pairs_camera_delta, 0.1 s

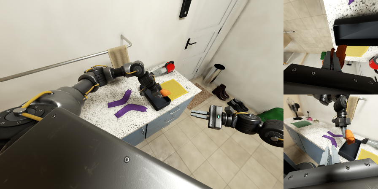R 286 104 526, -85 -10 52, 31 -89 33, 7. L 138 6 705, 55 47 69, -15 -75 64, 5. Base. Head 25 52. Camera 1043, 0 -62 -79

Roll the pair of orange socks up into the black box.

R: position x=+0 y=+0 z=+0 grip=+1 | L: position x=-10 y=-15 z=+28 rotation rx=+0.0 ry=-7.1 rz=-4.6 grip=-5 | base forward=+0 left=+0 turn_left=+0.0 | head pan=-0.1 tilt=+0.0
